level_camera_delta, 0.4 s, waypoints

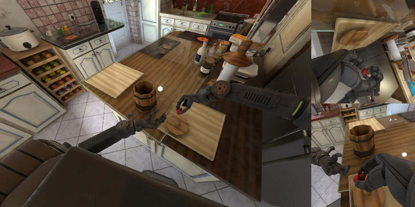R 122 439 298, -52 71 -48, -45 25 86, 15, tips 13 23 105, 20 50 106, 5 50 105, -8 35 48, -18 35 43. L 26 462 296, 68 -60 42, -69 -71 10, 36, tips 12 -15 105, 20 -64 105, 5 -64 105, -8 -33 56, -18 -33 50. Base. Head 18 52. Camera 611, 0 79 61, 100 0 0

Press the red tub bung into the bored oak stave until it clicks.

R453481529483501519486t502516495i498491497m500492496r500501498l500500500 L505495504500500500499t500500500i501500500m500500500r500500500l500500500 B500500500 E500500
